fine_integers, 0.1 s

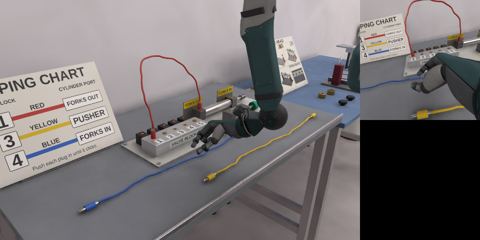R 503 185 932, 35 69 -63, 88 -47 -3, 13, tips 15 27 125, 16 67 126, 6 43 74. Base. Camera -40 862 1403, 61 -68 -41, -74 -67 1
50259,18516,93196,-21394,-12639,-9964,1276,1514,2722,12450,1569,6697,12566,625,4300,7391,0,0,0

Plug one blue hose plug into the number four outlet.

51850,23812,92503,-20692,-13661,-9459,1280,1519,2699,12466,1563,6667,12564,617,4310,7411,-15,0,4
